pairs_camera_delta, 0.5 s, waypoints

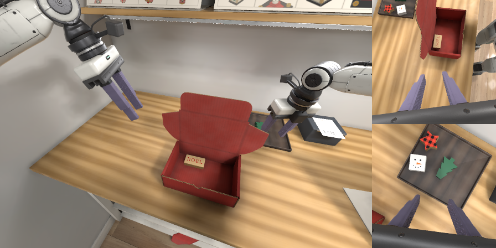R 335 37 576, -2 61 79, 100 -4 5, 72. L -152 -41 441, 34 70 63, 0 67 -74, 44. Base. Head 0 42. Camera 493, 0 -74 -67

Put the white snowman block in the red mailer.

R: position x=-71 y=-65 z=+78 rotation rx=-0.3 ry=-0.2 rz=-0.7 | L: position x=+0 y=+0 z=+0 rotation rx=-0.1 ry=+0.1 rz=+0.0 | base forward=+0 left=+0 turn_left=+0.0 | head pan=+0.1 tilt=-0.1
